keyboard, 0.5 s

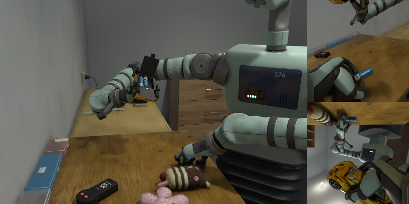R -23 178 791, 39 -67 -63, 92 32 24, 55, tips 11 4 104, 16 72 105, 2 72 105. L 110 398 719, -2 88 47, 100 0 4, 18, tips 14 -18 91, 14 -60 91, 5 -37 62. Camera 397, 0 27 96, 100 0 0

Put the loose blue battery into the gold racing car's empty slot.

R> x15 L> x10 thumb 0 -4 0 index 1 7 1
